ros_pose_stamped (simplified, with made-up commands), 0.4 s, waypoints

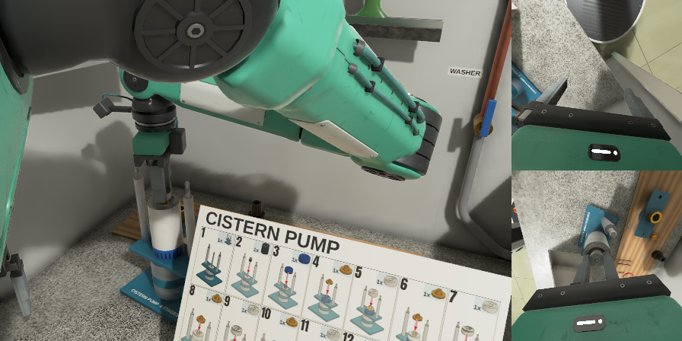R 465 -284 1023, 0 0 -100, 91 -42 0, 25. L 347 3 942, 0 0 -100, 0 100 0, 110. Base. Camera -203 -198 1402, 83 -32 -46, -36 -93 0
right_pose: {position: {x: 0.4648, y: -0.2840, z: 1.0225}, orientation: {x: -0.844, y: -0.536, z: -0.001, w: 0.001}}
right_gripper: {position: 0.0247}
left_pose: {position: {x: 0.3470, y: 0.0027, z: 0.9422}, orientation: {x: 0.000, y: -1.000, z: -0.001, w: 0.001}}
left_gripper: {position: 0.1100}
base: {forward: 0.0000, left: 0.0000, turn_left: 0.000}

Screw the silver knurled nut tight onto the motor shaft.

right_pose: {position: {x: 0.4644, y: -0.2838, z: 1.0215}, orientation: {x: -0.845, y: -0.534, z: -0.001, w: 0.002}}
right_gripper: {position: 0.0357}
left_pose: {position: {x: 0.3469, y: 0.0026, z: 0.9421}, orientation: {x: 0.000, y: -1.000, z: -0.001, w: 0.001}}
base: {forward: 0.0000, left: -0.0001, turn_left: 0.000}
